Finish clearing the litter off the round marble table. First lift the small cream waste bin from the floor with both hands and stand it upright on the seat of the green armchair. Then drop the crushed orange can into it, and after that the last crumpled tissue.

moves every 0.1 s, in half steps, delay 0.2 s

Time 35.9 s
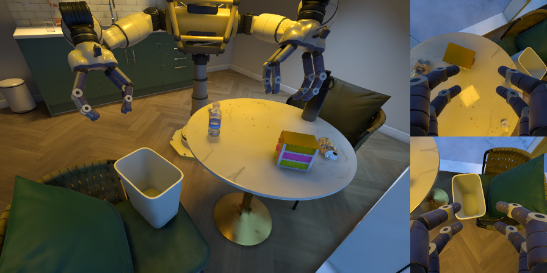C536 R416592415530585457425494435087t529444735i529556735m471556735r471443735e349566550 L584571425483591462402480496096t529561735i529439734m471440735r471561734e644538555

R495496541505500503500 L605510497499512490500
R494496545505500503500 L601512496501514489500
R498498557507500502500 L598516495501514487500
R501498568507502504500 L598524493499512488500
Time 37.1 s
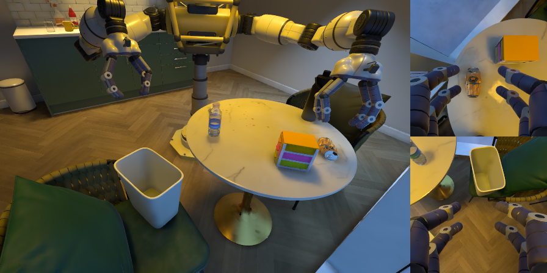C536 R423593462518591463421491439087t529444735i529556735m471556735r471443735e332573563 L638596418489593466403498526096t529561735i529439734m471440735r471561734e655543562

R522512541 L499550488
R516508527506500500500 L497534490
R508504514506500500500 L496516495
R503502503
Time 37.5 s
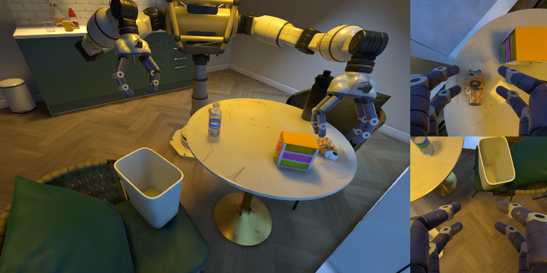C536 R429596473516593466421492440087t529444735i529556735m471556735r471443735e332574564 L639610415490594467404499526096t529561735i529439734m471440735r471561734e652548560

L498500501
hold
hold
hold
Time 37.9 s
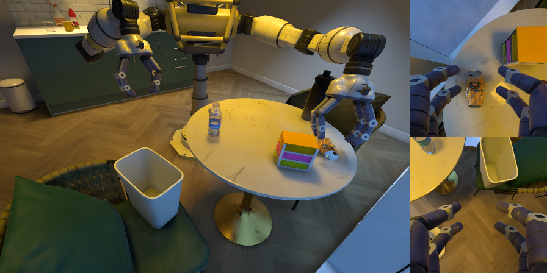C536 R429596475516594468421493439087t529444735i529556735m471556735r471443735e333574563 L639611415490593466403500526096t529561735i529439734m471440735r471561734e652549560

L500502500
hold
hold
hold
hold
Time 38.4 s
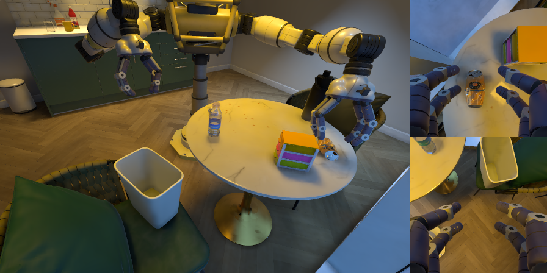C536 R429596475516594469421493439087t529444735i529556735m471556735r471443735e333574563 L639612415490593466403500526096t529561735i529439734m471440735r471561734e652550560

Le505488503
Le507478504
Le507472504
Le507466504
Re502506499 Le509468504
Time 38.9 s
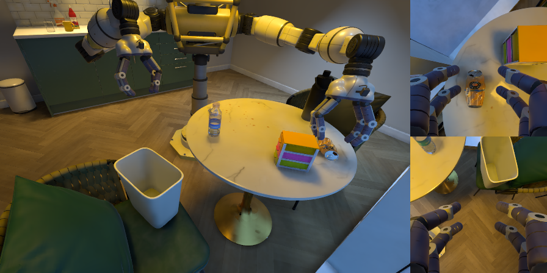C536 R429596475516594469421493439087t529444735i529556735m471556735r471443735e333574563 L639612415491594466403500526096t529561735i529439734m471440735r471561734e652547560

Le510468505
Le506468505
hold
Re499496498 Le502460501
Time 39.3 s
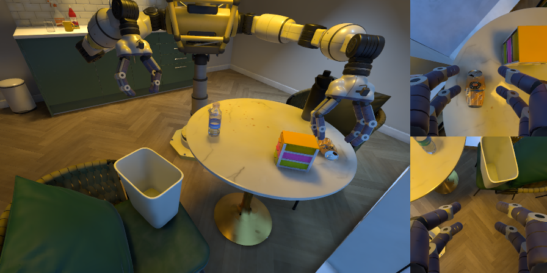C536 R429597475516594469421493439087t529444735i529556735m471556735r471443735e333575563 L639612415491594466403500526096t529561735i529439734m471440735r471561734e654542561

Le499462502
Le496462501
Le494464502
Le494466502
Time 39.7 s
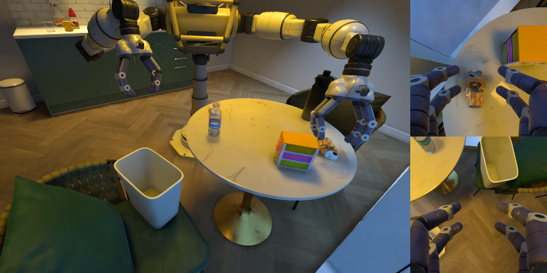C536 R429597474516594469421493439087t529444735i529556735m471556735r471443735e333574563 L639612415491593466403500526096t529561735i529439734m471440735r471561734e654531561

Le494472500
Le489468499
Le489470499
L500500500500500500500e494480500
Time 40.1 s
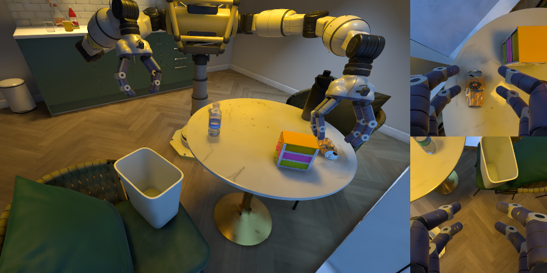C536 R429596474516594469421493439087t529444735i529556735m471556735r471443735e333574563 L639612415490593466403500526096t529561735i529439734m471440735r471561734e653526561

Le496488499
hold
hold
R500500500
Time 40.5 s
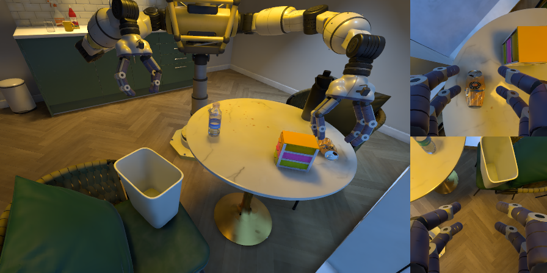C536 R429596475516594469421493439087t529444735i529556735m471556735r471443735e333574563 L639612415490593466403499526096t529561735i529439734m471440735r471561734e651521561

L502500499
L501502496t500499500i500501500m500501500r500499500
L503512482500504500500t500495499i500507499m500507499r500493499
L504528472500506500500t500499500i500501500m500502500r500499500
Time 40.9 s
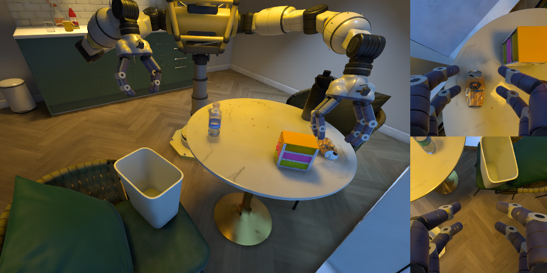C536 R429596475516594469421493439087t529444735i529556735m471556735r471443735e333574563 L639612414490593466403499526096t529561735i529439734m471440735r471561734e651522561

L506546469499504498500t500494499i500508499m500508499r500492499
L502554472498502499500t500500501i500499501m500499501r500501501
L501556483m500498500
L502554493
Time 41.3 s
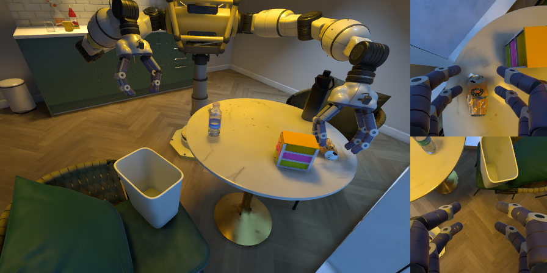C536 R429596475516594469421493439087t529444735i529556735m471556735r471443735e333574563 L639620409488593466405499530085t529556734i529445734m471446734r471555734e641532554

L502542499t500501500i500499500r500501500
L500524500499500498500
L500510500
hold
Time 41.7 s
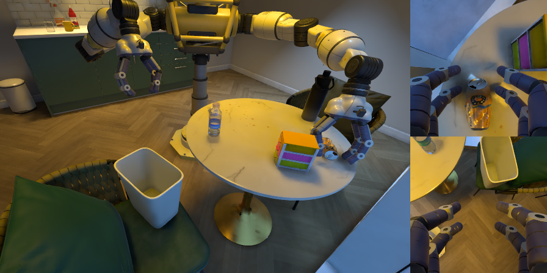C536 R429596475516594469421493439087t529444735i529556735m471556735r471443735e333574563 L640629408489593466405499530090t529558735i529442735m471442734r471558735e640536553

Lm500500501
hold
Lt500491500i500508500m500508501r500492500
Lt500488500i500512500m500512500r500488500
L499506498t500487500i500512500m500512500r500488500
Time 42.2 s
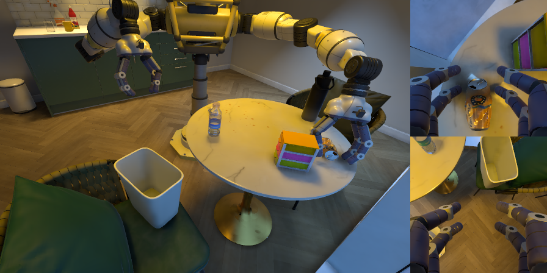C536 R429596475516594469421493439087t529444735i529556735m471556735r471443735e333574563 L640629408489593466405500530090t529558735i529443735m471442735r471557734e639536553

Lt500487500i500512500m500513500r500488500
Lt500494500i500512500m500512500r500488500
Lt500494500i500505500m500512500r500495500
L500506500t500498500m500502500r500499500
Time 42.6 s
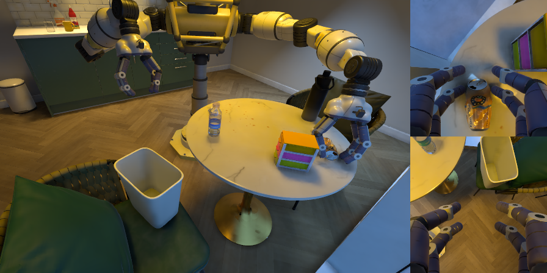C536 R429596475516594469421493439087t529444735i529556735m471556735r471443735e333574563 L640629408489593466405500530061t529543735i529456735m471453735r471546735e639537553

Lt500496499i500503499m500505498r500495498
Lt500494498i500507498m500509497r500490498
Lt500493498i500510497m500512497r500487497
hold
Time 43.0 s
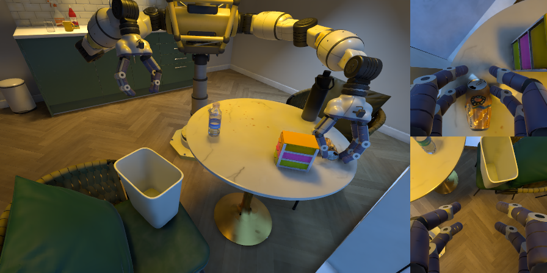C536 R429596475516594469421493439087t529444735i529556735m471556735r471443735e333574563 L640629408489593466405500530050t529537735i529462735m471455735r471543735e639536553

Lt500498499
hold
hold
L502488501
L503470503
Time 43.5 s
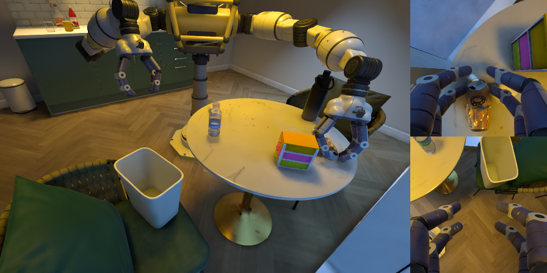C536 R429596475516594469421493439087t529444735i529556735m471556735r471443735e333574563 L640629408489593466405500530033t529530732i529471732m471456734r471542734e639537553

L502442508
L499424511
L498408513e520442517
Re502506499 L496398516501498502500e520434519
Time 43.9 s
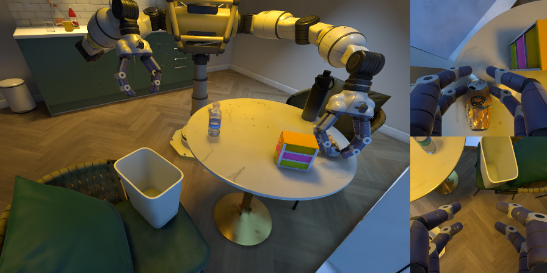C536 R429596475516594469421493439087t529444735i529556735m471556735r471443735e333574563 L640620408489593465405500530033t529530732i529471732m471456734r471542734e643530555

L491392519501496504500
L484398523501496504500
L469402523502494506500
L453410524500490508500
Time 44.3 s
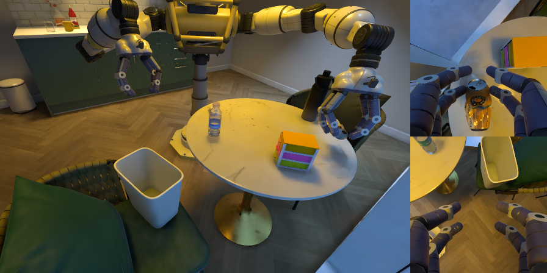C536 R429596475516594469421493439087t529444735i529556735m471556735r471443735e333575563 L639601412490593464404500528033t529530732i529471732m471456734r471542734e647519559

L432428517499484513500
L413450510500480515500e495458510
L399464504501480516500e484464502
L397472503501480516500
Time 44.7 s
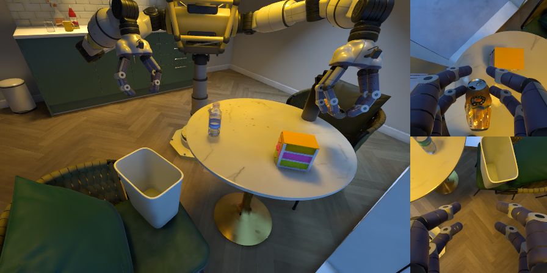C536 R429596475516594469421493439087t529444735i529556735m471556735r471443735e333575563 L629581416488592462402495519033t529530732i529471732m471456734r471542734e652506565

L394480501499478519500
L398488498499478519500
L396492494499478519500
L394494493499478519500e468482489
